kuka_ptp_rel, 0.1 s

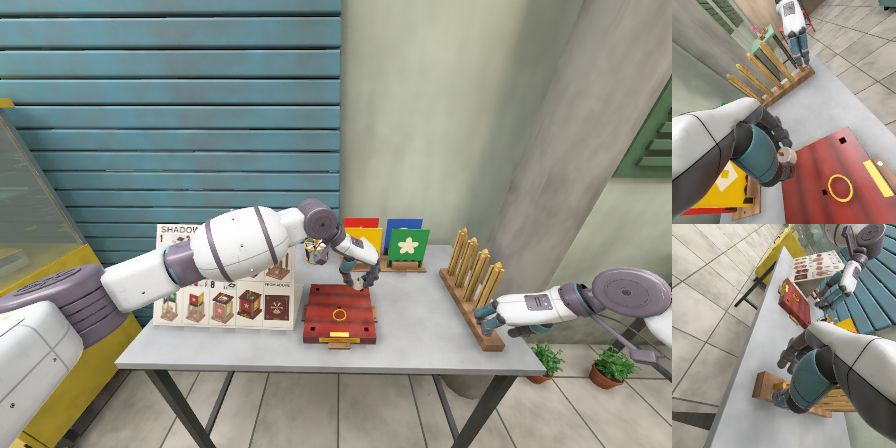R joints 31 66 2 115 89 -66 -60, 613 -416 82, 32 -9 -94, 27 96 0, 38, tips 22 29 153, 34 87 155, 9 87 154. L joints 104 31 -75 98 81 -60 -22, 744 -67 123, 15 1 -99, -13 99 -1, 23, tips 22 -34 153, 34 -77 154, 9 -77 155. Torso joints 390. Base. Head 0 29. Camera 242 0 587, 88 0 -48, 0 -100 0

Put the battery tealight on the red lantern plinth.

R: PTP_REL {A1 0.02, A2 -0.02, A3 -0.06, A4 -0.03, A5 -0.02, A6 0.00, A7 -0.01}
R: GRIP(37.7)
L: PTP_REL {A1 -0.63, A2 2.16, A3 0.21, A4 2.34, A5 0.39, A6 0.20, A7 -0.22}
L: GRIP(8.7)
